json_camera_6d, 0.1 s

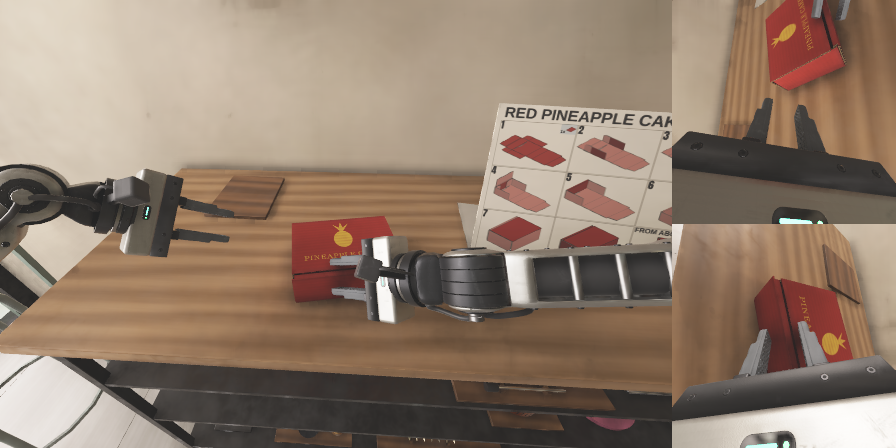R 6 87 435, -68 13 73, -7 -99 11, 37. L -186 3 429, 70 17 69, -16 98 -8, 30. Base. Head 0 39. Camera 1265, 0 -78 -63
{"right": {"position": [0.006, 0.087, 0.435], "rotation": [-0.733, -0.020, -0.680, -0.074, -0.991, 0.108], "gripper": 0.037}, "left": {"position": [-0.186, 0.003, 0.429], "rotation": [0.698, 0.052, -0.714, -0.160, 0.984, -0.085], "gripper": 0.030}, "base": [0.000, 0.000, 0.000], "head": [0.001, 0.682]}

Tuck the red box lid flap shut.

{"right": {"position": [0.006, 0.083, 0.430], "rotation": [-0.734, -0.023, -0.679, -0.077, -0.990, 0.118], "gripper": 0.036}, "left": {"position": [-0.186, 0.002, 0.429], "rotation": [0.698, 0.052, -0.714, -0.160, 0.984, -0.084], "gripper": 0.030}, "base": [0.000, 0.000, 0.000], "head": [0.000, 0.682]}
